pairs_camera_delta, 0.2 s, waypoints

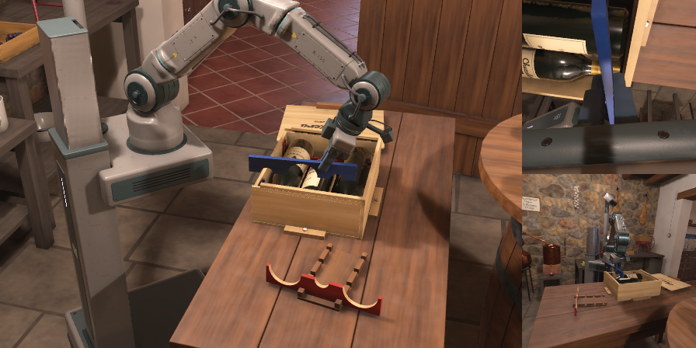R 148 -23 1497, -37 68 64, -15 63 -76, 8. Base. Camera 913, 0 -86 -50

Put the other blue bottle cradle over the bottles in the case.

position x=+17 y=-6 z=+15 rotation rx=-8.9 ry=+1.4 rz=+3.6 grip=-8 | base forward=+0 left=+0 turn_left=+0.0
